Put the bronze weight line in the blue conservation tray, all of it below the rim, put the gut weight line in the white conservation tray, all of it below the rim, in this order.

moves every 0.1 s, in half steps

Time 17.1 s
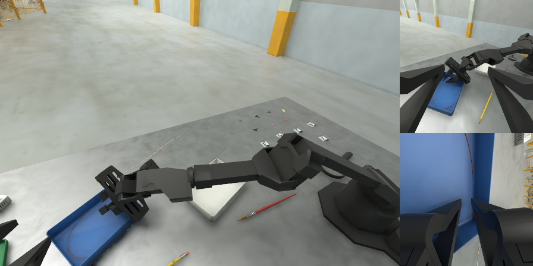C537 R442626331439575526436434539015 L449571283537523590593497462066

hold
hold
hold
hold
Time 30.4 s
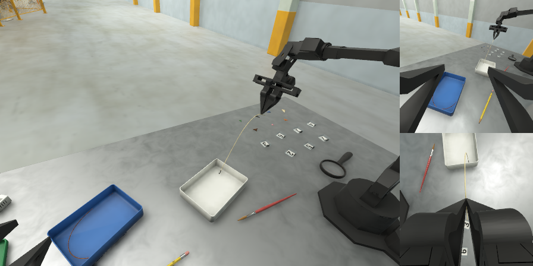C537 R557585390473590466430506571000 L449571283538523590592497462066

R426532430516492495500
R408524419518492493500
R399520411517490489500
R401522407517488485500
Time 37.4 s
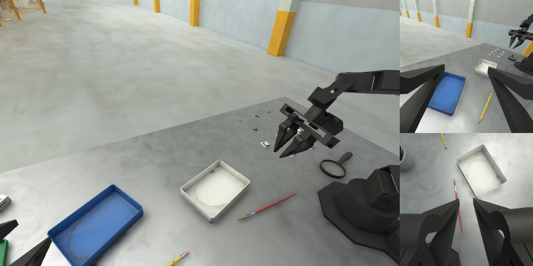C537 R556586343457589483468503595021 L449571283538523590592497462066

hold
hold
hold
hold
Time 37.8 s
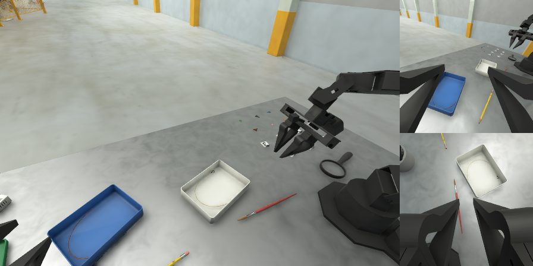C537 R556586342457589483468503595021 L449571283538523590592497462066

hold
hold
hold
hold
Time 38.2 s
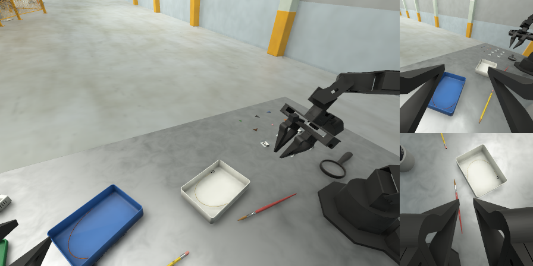C537 R556586342457589483468503595021 L449571283538523590592497462066

done
